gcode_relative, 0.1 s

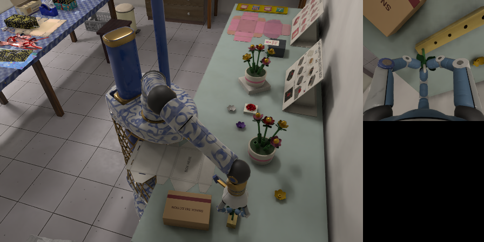R 614 -91 113, 1 4 -100, 48 88 4, 13, tips 0 -15 132, 13 8 132, -11 7 132. Base. Camera 887 -537 1085, -55 45 -70, 67 74 -5

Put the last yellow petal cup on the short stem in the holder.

G91 G1 X0.0 Y0.0 Z0.0 A0.0 B0.0 C0.0 S19.2
